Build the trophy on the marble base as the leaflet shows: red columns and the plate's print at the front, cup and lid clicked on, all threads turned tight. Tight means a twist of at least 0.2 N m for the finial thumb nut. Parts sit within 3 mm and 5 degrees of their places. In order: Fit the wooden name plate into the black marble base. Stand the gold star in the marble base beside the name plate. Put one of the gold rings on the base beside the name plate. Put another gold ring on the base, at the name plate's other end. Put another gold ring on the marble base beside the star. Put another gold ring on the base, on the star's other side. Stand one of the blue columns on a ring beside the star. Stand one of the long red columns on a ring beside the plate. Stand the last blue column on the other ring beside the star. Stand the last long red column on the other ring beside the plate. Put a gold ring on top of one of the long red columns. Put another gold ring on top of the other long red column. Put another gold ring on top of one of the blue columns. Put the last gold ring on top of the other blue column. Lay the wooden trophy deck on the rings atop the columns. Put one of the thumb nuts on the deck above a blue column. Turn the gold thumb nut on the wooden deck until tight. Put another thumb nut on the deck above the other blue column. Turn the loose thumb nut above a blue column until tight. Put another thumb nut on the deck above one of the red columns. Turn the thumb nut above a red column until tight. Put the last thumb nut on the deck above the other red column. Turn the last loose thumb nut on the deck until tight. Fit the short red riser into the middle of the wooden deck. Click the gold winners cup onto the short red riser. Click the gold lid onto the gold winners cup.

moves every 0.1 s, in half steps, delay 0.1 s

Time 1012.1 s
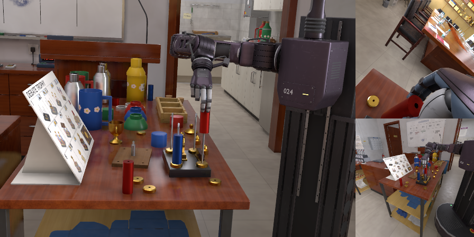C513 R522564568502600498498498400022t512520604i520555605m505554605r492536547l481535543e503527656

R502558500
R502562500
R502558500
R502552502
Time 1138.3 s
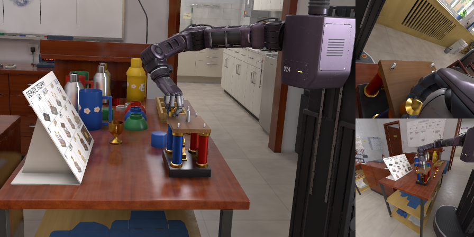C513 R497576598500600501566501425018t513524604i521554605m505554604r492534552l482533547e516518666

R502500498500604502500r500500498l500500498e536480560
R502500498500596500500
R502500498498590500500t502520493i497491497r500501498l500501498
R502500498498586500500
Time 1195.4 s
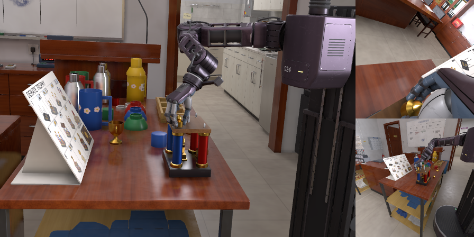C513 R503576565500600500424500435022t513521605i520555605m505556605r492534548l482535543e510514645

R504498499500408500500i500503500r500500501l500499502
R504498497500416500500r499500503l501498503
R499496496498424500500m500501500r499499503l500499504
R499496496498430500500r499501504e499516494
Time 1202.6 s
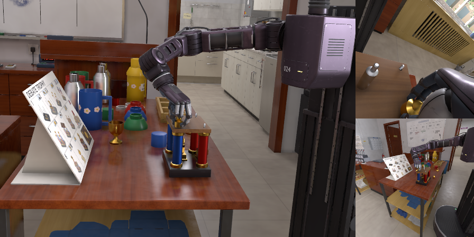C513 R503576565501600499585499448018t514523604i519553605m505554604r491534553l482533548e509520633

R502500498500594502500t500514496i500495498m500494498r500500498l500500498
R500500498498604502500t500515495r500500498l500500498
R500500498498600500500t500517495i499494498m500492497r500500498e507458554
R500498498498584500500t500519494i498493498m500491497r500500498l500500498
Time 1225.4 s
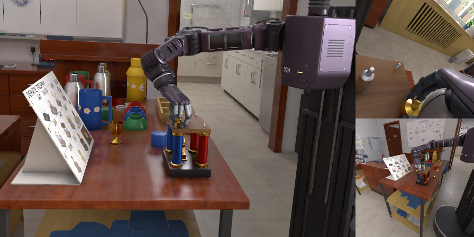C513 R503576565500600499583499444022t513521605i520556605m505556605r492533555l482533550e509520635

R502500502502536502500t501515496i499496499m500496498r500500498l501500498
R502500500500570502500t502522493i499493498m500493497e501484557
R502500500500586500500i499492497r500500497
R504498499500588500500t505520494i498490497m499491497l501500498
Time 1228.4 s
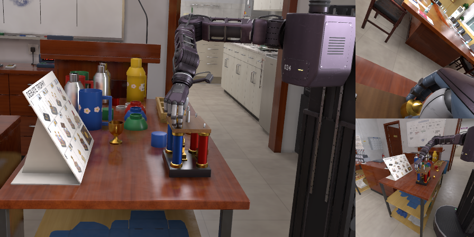C513 R503577565500600500466500406017t507524604i520553605m505554606r492533551l483533547e510509649

R500498498500570500500t510528489i497487496m499485493r500500498
R502498498500570500500t511528488i497487495r499500498l500501498
R504498497500570500500t512528488r499501498e494516460
R504498497500556500500t514528489i498487495e494498458
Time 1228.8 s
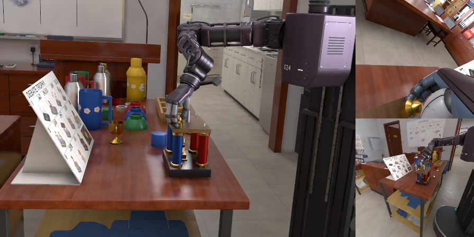C513 R502577565500600500425500434014t505525603i520552605m504553605r492533549l482533544e510515646

R502498498500530502500
Rt516528488r500501499l500501499
R504498497
hold
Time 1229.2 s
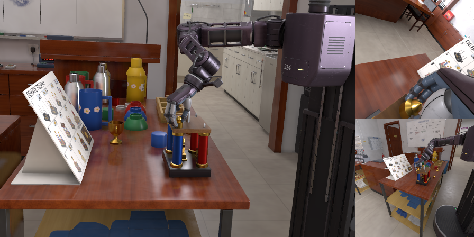C513 R502577565499600500413499450013t505526603i521552605m504552605r492535548l482534543e509515641

Rt514523492i497489496m500490496r500501500
Rt506509498i499496498m500496498
Rt500499500i500501500m500501500r500499500
Rt500497500i500503500m500503500r500499500
Rt501495500i500505500m500505500
Rt505493500i499507500m501508500r500500503l500499501
Rt508494500m501506500r500499503l500499504
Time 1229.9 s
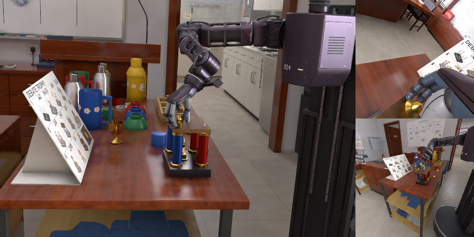C513 R502577565499600500413499450019t504523603i522554605m503554605r492534547l482535543e509515641

Rt507497501m501503501r500499506
R502500500500498500500t504500501
R502500500500478500500i499500500m501499500r500501503l501499503
R502500500500452500500t501502500r500500502
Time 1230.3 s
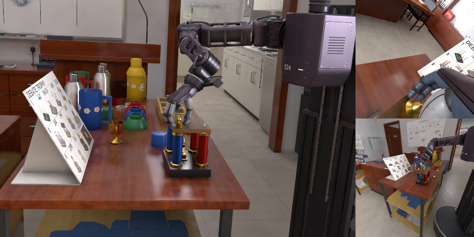C513 R502576564499600500414499450031t512517604i521560605m505561606r492533553l482534547e509515641

R502498502500440500500
R502498502500438500500r500500501l500500501e504474532
R504498499500438500500l500500501
R504498497502436500500
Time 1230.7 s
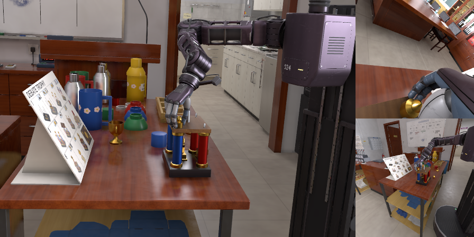C513 R502577565499600500439499421029t513518604i520560605m505560605r492533555l482533549e510512648

R502498500502436498500
R502498500500440500500
R500498498498462500500
R502498498498484500500
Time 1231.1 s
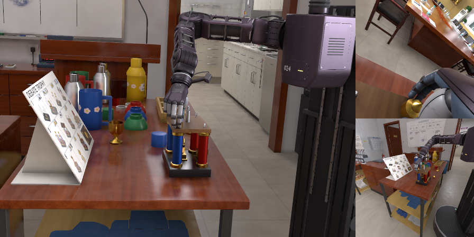C513 R503577565500600500480500402029t513519604i520560605m505560605r492534555l482533550e510506648

R502500500500496500500
Rt500504500i500497500m500495500
Ri500496500
Rt500504500m500495500
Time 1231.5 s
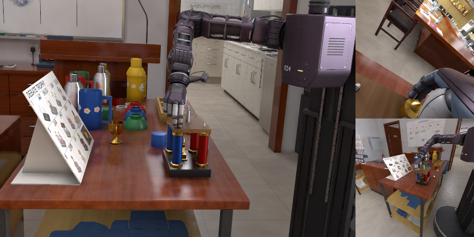C513 R502576565500600500487500401029t513519604i520560605m505560605r492534555l482533550e510505648

Rt500499500i500497500m500495500
Ri500497500m500495500
Ri500497501m500500499
Ri500496500m500501499
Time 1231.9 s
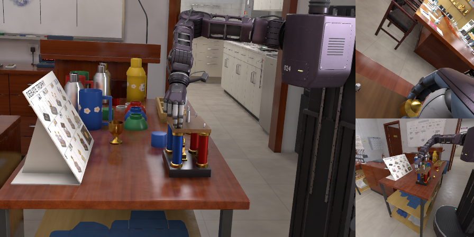C513 R502576565500600500487500401022t513520605i520555605m505554606r492534555l482533550e510505648

Ri500495500
Rt500505499i500497499m500498499
Rt501512497i499494498m500494498r500500498l500501499
R504500499500502500500t501514497i499493498m499493498l501500498
R504500499500522500500t501516496i498492497m499492498r500500497l501500498
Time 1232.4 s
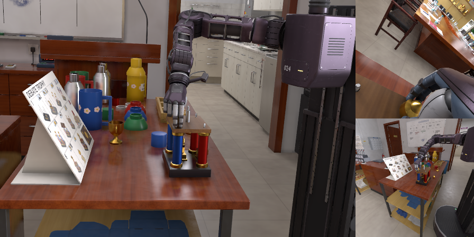C513 R502577565500600500487500401020t513521604i520553605m506554605r492534555l482533549e510505648

R504500499502546500500t501518495i498490497m499491497l500500498
R502500500500560500500t502519494i498490496m500490496r500500498l500500498
R500498500498564502500t505521493i498489496m500488495r500500498l500500498
R498498500500566502500t508524492i498489496m499486494r500500498
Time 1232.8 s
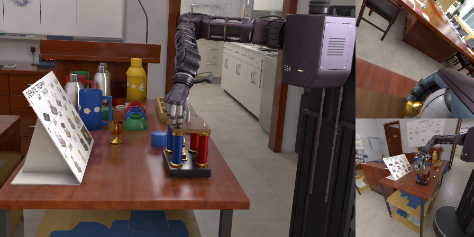C513 R503577564500600500461500408017t509523604i520551605m505554605r492534552l482533547e510508649

R498498500500564500500t510526489i498488495m499484492r500500498l500501498
R498498500500564500500r500500498e495512464
R500498500500562500500t512526490i497488495r500501498l500501498
R500498500500542502500
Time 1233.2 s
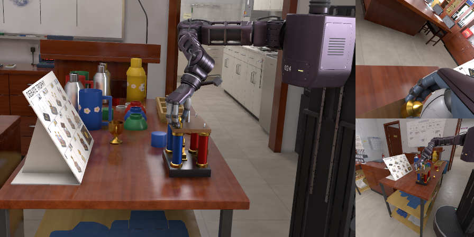C513 R503577564500600500424500435015t507524603i521550605m506554605r492533549l482534544e509513644

hold
Rt515526490m498483492r499501499l500501499
hold
Rt516526489
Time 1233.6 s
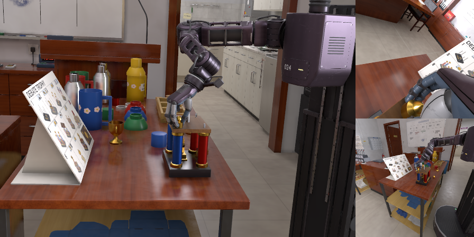C513 R503577564499600500414499450015t506524603i521550604m506554605r492535548l482535543e509515641

Rt510515496i498494498m499490496
Rt501501500i500499500m500499500
Rt499498500i500502500m501502500
Rt500496500i500504500m501504500
Rt502492500i500510500m500509500r500500502l500499502
Rt504491501i499513500r500499504l500499503
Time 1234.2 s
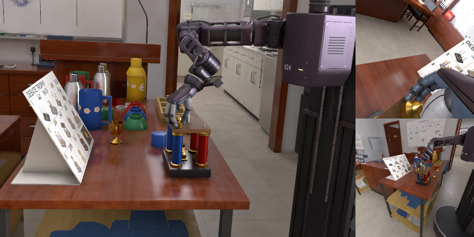C513 R502576564499600500413499450021t506521603i522553605m506556605r491535547l482535543e509514641

Rt505495501i498509500r500499503l501498505
Rr500499505l500499503
Rt503501500i499500500l500500502
Rr500500503l500500501
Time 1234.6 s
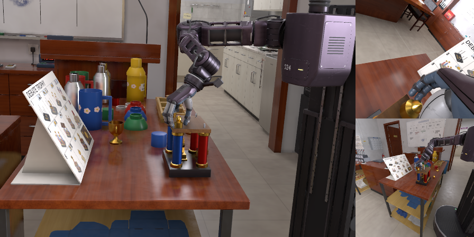C513 R502576565499600500413499450038t511514604i520564605m506564606r491534552l482533547e509514641

Rl500500501
Rr500500501l500500501
Rl500500501
hold
Rl501500501
R500496500
R488468513500496500500
R475438527500488500500
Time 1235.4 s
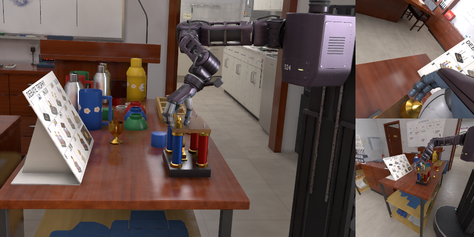C513 R502576565499600500413499450037t512515604i520564605m506564606r491533555l482533549e509514641

R469444557500474500500
R472472583500464500500
R501490596500460500500
R536494597500458500500
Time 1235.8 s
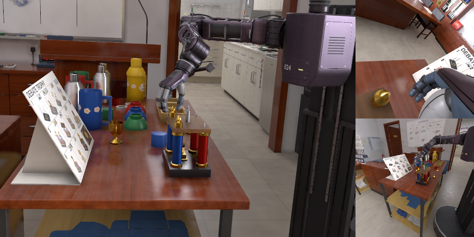C513 R497567573499600500421499439037t512515604i520564605m506564606r491533555l482533550e513508657

R563496591502460500500e564492608
R574498587502462500500e571498600
R580498584502464498500
R580500584502464498500
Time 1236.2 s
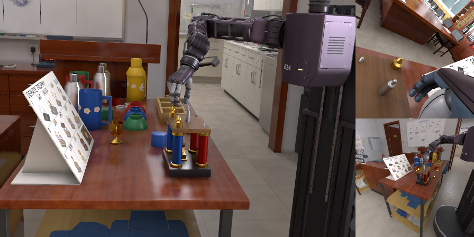C513 R506566596499600500445499417037t512515604i520564605m506564606r491534555l482533550e525507681

R581510582502462498500
R579522578502460498500e606526573
R561550561502458500500e578524546
R543582542500456500500t500499500
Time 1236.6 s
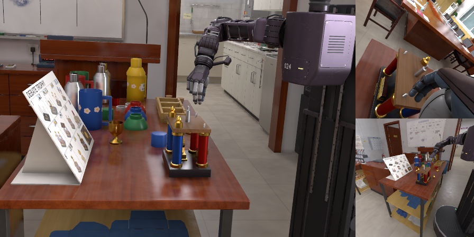C513 R522568614499600500469500405037t512515604i520564605m506564606r491534555l482533550e546511699

R523604522502458498500
R507614507502462498500
R502616500502464500500
R502608498502466500500
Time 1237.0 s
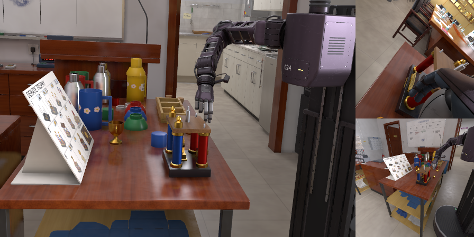C513 R528585620500600500495499400038t512514604i520564605m506564606r491534555l482533550e545514699

R502570498500478502500
R500526498500492502500
R502502500
hold
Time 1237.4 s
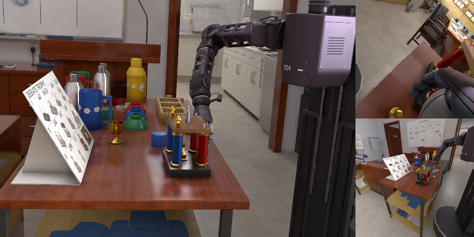C513 R528603620500600500515500401038t512514604i520564605m506564606r491533555l482533550e536517692

hold
R502528498500498500500
R502554498
R502558498e486532482
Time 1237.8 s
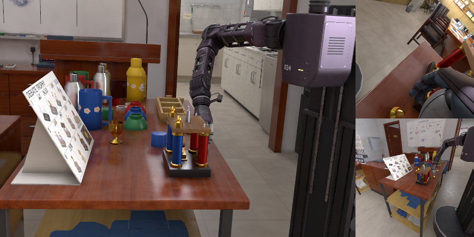C513 R528605620500600500515500401038t512514604i520564605m506564606r491533555l482533550e535518691

R502544498
R502524500
hold
hold
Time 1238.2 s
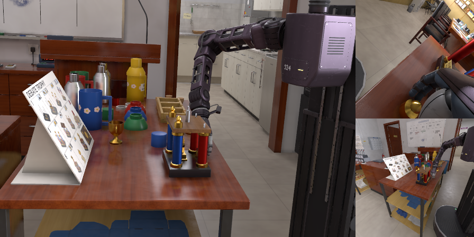C513 R528615620500600500516500401038t512514604i520564605m506564606r491533555l482533550e533524687

Rt501505500i500496500m499494499
hold
Ri500496500m500495500
Rt500504500i500496500m500496500
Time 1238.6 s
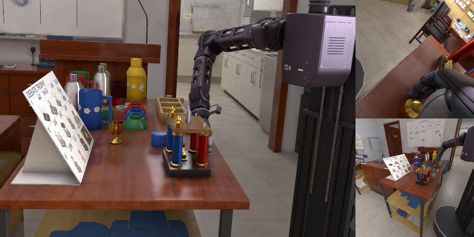C513 R528615620500600500516500401029t513518604i520561605m505559605r491533555l482533550e533524687

Ri500496500m500496500
Rt500503500i500496500m500495500
Rt500504500i500496500m500495500
Rt500504500i500496500m500498500
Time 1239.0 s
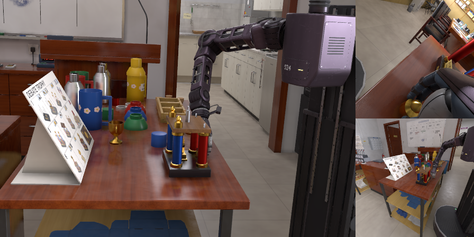C513 R528615620500600500516500401022t513521604i520556605m505555605r491533555l482533550e533524687

Rt500499500i500498500m500501500
Rt500504499m500497499
Rt501509498i499497499m500495498r500500498l500500498
hold
Rt501509498i499496499r500500497
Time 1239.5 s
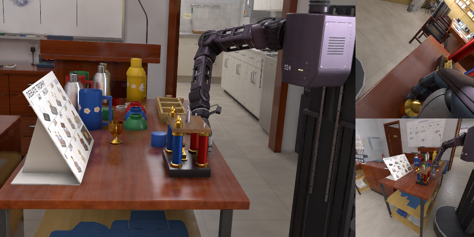C513 R528615620500600500516500401020t513522604i520555605m505553605r491533555l482533549e533524687

Rl501500498
Rr500500498
Rr500500498l500500498
hold
Rr500500498l500500498
R502492498
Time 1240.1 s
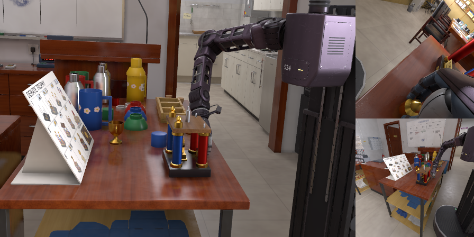C513 R528615620500600500516500401019t513522604i520555605m505553605r492533551l482533546e533524687

R504482497500496500500
R504462497500490500500t500508498r500501499l500501499
R502436498500482500500
R502414498500476500500
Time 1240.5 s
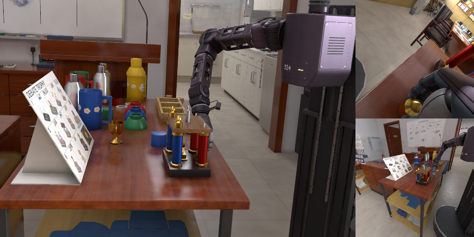C513 R528609620500600500520500402019t513522604i520555605m505553605r492534549l482534544e534522689

R502398498500468500500t501510498i499495499m500495499r500501499l500501499
R501392494502460500500t501511497
R499390486502456498500t501512497i499494498m500494498r500501499
R497400466500456498500
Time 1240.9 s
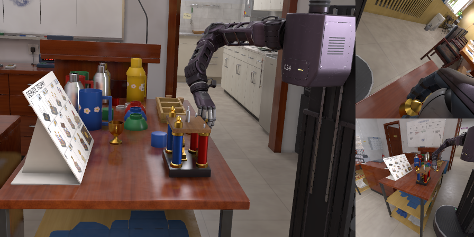C513 R528591620499600500540500409019t513523604i520555605m505553606r492535548l482535543e538516693

R494412440500452498500r500501499e441480451
R491434416502452500500
R486456401502456500500
R489468392500460500500
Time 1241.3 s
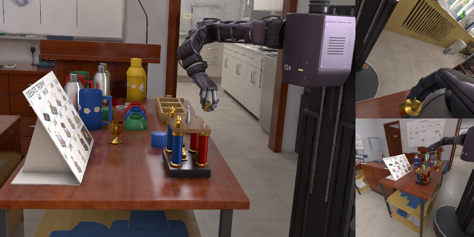C513 R527571606499600500571500430018t513523604i520554605m506553606r492536547l482535543e528512684

R488472390500460500500
R491474392500460500500
R490476390498460500500e454492371
R490490398498460500500e466490372
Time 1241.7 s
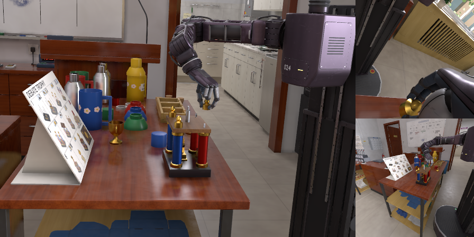C513 R524566583500600500589500454018t513523604i520554605m506553606r492536547l482535543e513510658

R491514412500456500500e479490376
R496524440500464500500e491494404
R498514472498482502500
R501502494498496502500
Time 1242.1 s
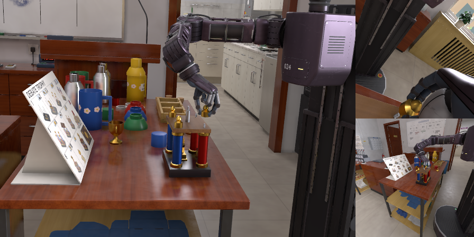C513 R522568567501600500598499480018t513523604i520554605m506553606r492536547l482535543e508509633

R502498502
hold
hold
hold
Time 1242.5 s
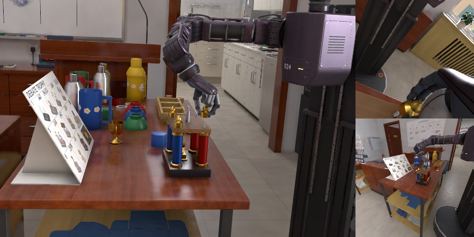C513 R522568567500600500598500481018t513523604i520554605m506553606r492536547l482535543e508509631

hold
hold
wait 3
R504516501
R505532503e499508496
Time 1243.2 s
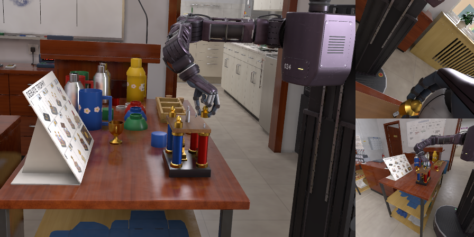C513 R522568567500600500598500481018t513523604i520554605m506553606r492536547l482535543e508509631

R502532502e499506496
R502520500e499506496
R502510500e500504498
hold
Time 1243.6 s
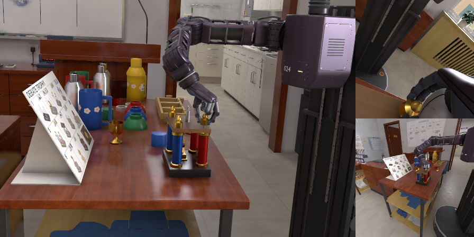C513 R522574567500600500598500481018t513523604i520554605m506553606r492536547l482535543e509511631

hold
hold
R504502499t502517495i499492498m499491496
R504506499t503520493i499490497m499489495
R502506500t503521493
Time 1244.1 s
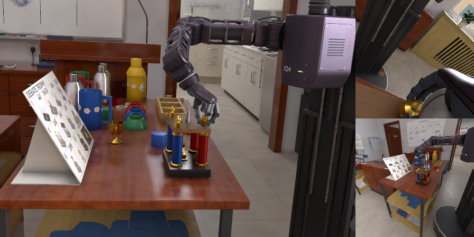C513 R522575568500600500598500481018t513523604i520554605m505552605r492536547l482535543e508511631

R502504502500508500500
R502500502500542500500m500490496
R502500502500582502500
R502502502500602502500
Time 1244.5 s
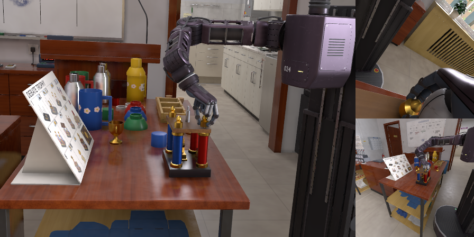C513 R522576567500600500595500469017t512523604i520554605m505552605r492536547l482535543e508511634

R502500502500604500500e509454557
R502500500500586498500
R502500500500566498500
R504502499500556500500e507438493
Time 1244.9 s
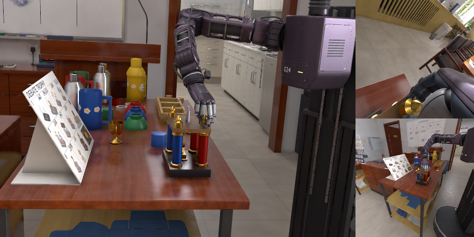C513 R522576568500600500548500413017t512523604i521554605m505552605r492536547l482535543e510504645

R502502500500552502500
R504500501500544500500
R506500501500536498500
R506500499500532498500
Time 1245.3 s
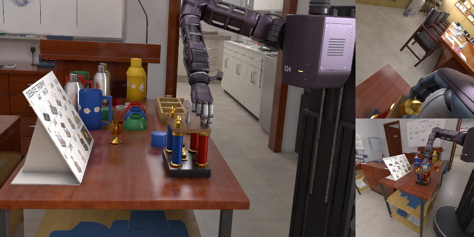C513 R522576568499600500516500401017t511523604i521554605m505552605r492536547l482535543e512489641

R502500500500532500500
R504500499500534500500
R504500499500534500500t506520493i498490497
R504502499500548500500
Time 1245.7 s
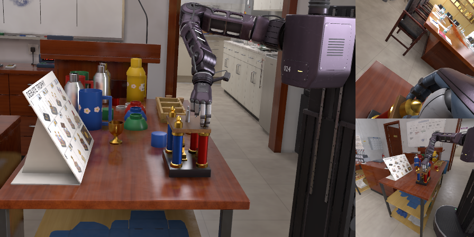C513 R522576568500600500492500400017t511523604i520553605m505552605r492536547l482535543e511499648

R504502499502578500500e494558501
R502500500500584500500t503511498i499495499m500495498
R502500498498566502500t499500500i500499500m500499500
R504500499500540502500t499498500i500502500m500502500
